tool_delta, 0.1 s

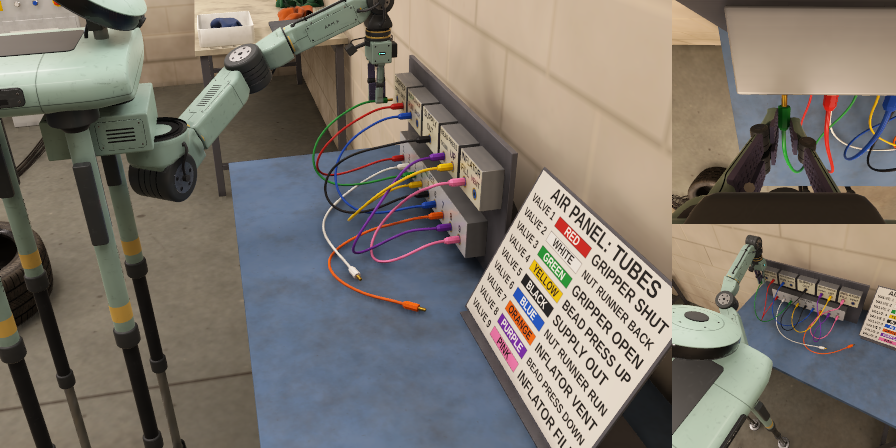R 88 584 1733, -1 100 0, 18 0 -98, 14. Base. Camera 800, -2 49 87, 100 4 0

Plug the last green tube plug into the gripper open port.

R506499500500499499486 B500500500
